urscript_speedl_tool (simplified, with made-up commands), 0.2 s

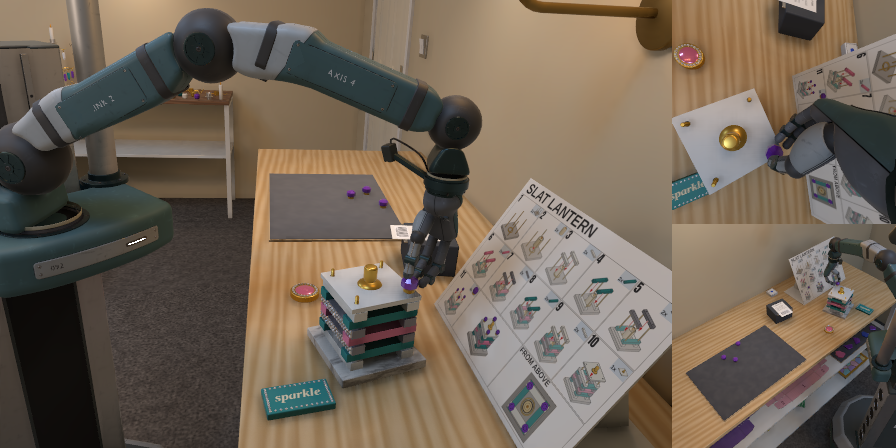R 140 384 724, -40 80 -45, 53 60 60, 22, tips 14 29 124, 22 65 126, 4 66 126. Base. Camera 545, 2 39 92, 100 -5 0

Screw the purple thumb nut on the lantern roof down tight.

speedl(in_tool([0.010, -0.001, 0.001, 0.00, -0.69, -0.91]), a=5)
rq_move(197)
set_thumb([0.000, 0.000, 0.000])
set_index([0.000, 0.000, 0.000])
set_middle([0.000, 0.000, 0.000])
set_base([0.000, 0.000, 0.00])
